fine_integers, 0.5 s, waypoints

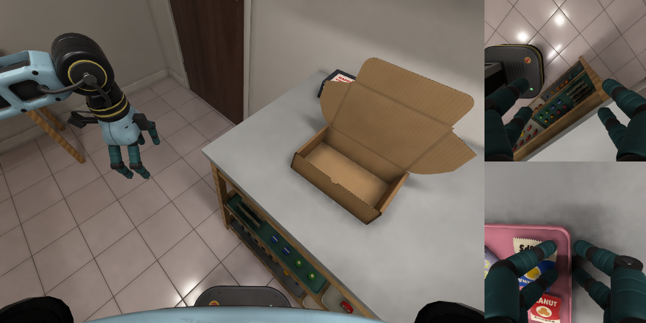R 133 -829 822, -9 -18 -98, 70 68 -19, 18, tips 19 -17 131, 19 17 131, -19 17 131, -19 -16 131. L 414 233 950, 0 -1 -100, 100 0 0, 78, tips 19 48 131, 19 -47 131, -19 -47 131, -19 47 131. Base. Head 1 55. Camera 124 1 1341, 58 1 -82, 1 -100 0
13330,-82884,82189,-12009,-28712,3219,1751,1854,-1704,13089,1857,1667,13081,-1857,1683,13077,-1857,-1632,13098,41403,23254,95002,22155,22195,-53,7845,1867,4761,13108,1857,-4703,13123,-1857,-4741,13113,-1857,4737,13117,0,0,0,99,9538

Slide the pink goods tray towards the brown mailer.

13728,-82680,82589,-12000,-28722,3156,0,1854,-279,12591,1857,-210,12335,-1857,-195,12331,-1857,348,12352,41405,23054,95002,22143,22194,-79,7873,1867,4720,13109,1857,-4686,13123,-1857,-4760,13146,-1857,4728,13160,2,-4,2,11,9519
